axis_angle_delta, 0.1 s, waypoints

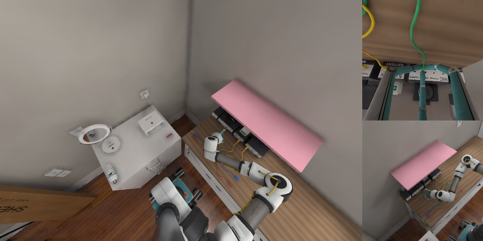R 635 108 807, 74 4 -67, 25 91 33, 11, tips 0 -9 199, 9 9 199, -11 6 200. Base. Camera 129 45 1759, 30 36 -88, 76 -65 0

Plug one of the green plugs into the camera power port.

position: 2.8 -1.1 -0.8; rotation: -0.04 -0.05 -1.00 6.5; gripper: 0.0; thumb: 0.0 1.0 -0.3; index: -0.9 -1.3 -0.5; middle: 0.0 0.0 0.0
base: 0.0 0.0 0.0
